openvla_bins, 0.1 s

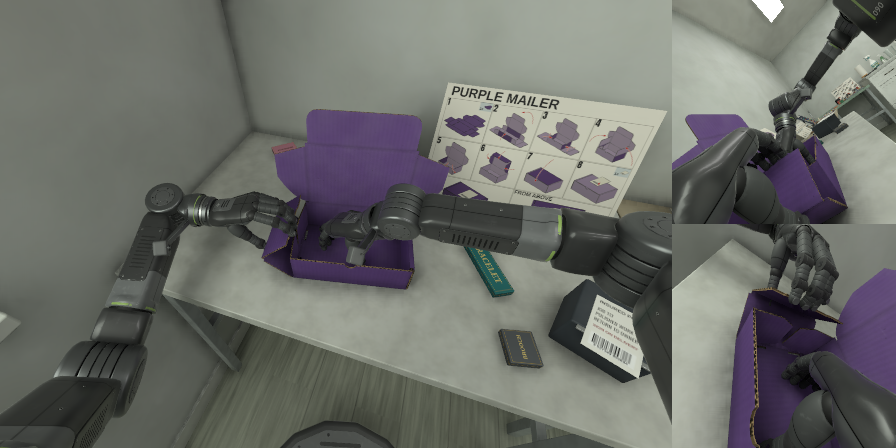R 13 68 645, -1 66 76, -79 -47 40, 79, tips 14 -1 124, 21 94 126, 4 94 125, -12 95 122, -27 95 107. L -116 28 590, 74 51 44, -67 44 60, 70, tips 15 -1 125, 21 -86 126, 4 -87 125, -12 -85 121, -28 -87 109. Base. Head 3 44. Camera 545, 0 -67 -74

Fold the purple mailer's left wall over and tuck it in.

128 128 128 128 128 128 210 128 128 128 128 128 128 128 128 128 128 128 128 128 128 128 128 128 128 128 128 128 147 127 129 128 128 129 129 128 128 128 128 128 128 128 128 128 128 128 128 128 128
